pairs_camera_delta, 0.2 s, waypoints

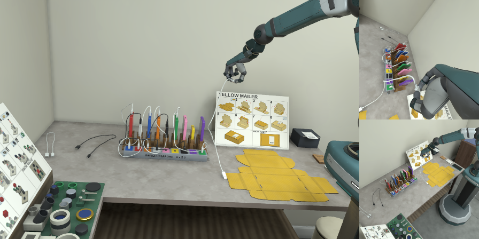R 229 -154 1265, 2 92 39, -69 -27 67, 2, tips 19 33 107, 19 57 108, 7 45 63. Base. Camera 707, 10 -93 -37

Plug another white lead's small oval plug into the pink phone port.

position x=-26 y=+34 z=+12 rotation rx=-0.1 ry=-0.6 rz=+1.5 grip=-2 thumb thumb_x=+1 thumb_y=+10 thumb_z=-5 index index_x=+2 index_y=-10 index_z=-6 middle middle_x=+0 middle_y=+0 middle_z=+0 | base forward=+0 left=+0 turn_left=+0.0
